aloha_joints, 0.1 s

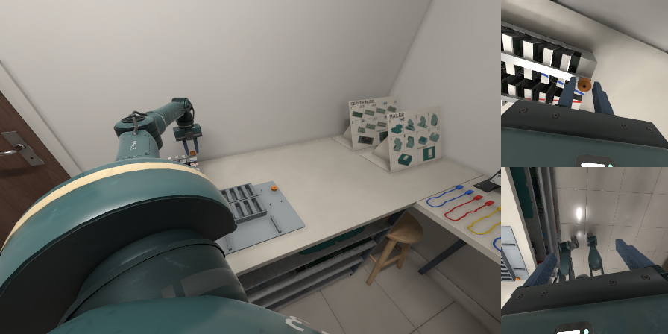R joints 114 37 -90 107 -68 98 -108, 398 -124 313, 0 0 -100, 0 -100 0, 110. L joints 49 87 -50 37 -90 88 30, 260 781 137, 0 0 -100, 99 -16 0, 31. Torso joints 395. Base. Head 54 36. Camera 81 71 538, 48 65 -59, 81 -59 0
[0.848, 1.512, -0.866, 0.645, -1.576, 1.530, 0.527, 0.28, 1.982, 0.646, -1.573, 1.875, -1.181, 1.703, -1.887, 1.00, 0.395, 0.000, 0.000, 0.000, 0.942, 0.628]

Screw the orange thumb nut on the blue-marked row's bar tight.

[0.836, 1.514, -0.859, 0.650, -1.573, 1.526, 1.002, 0.28, 1.982, 0.646, -1.573, 1.875, -1.181, 1.703, -1.887, 1.00, 0.395, 0.000, 0.000, 0.000, 0.939, 0.628]
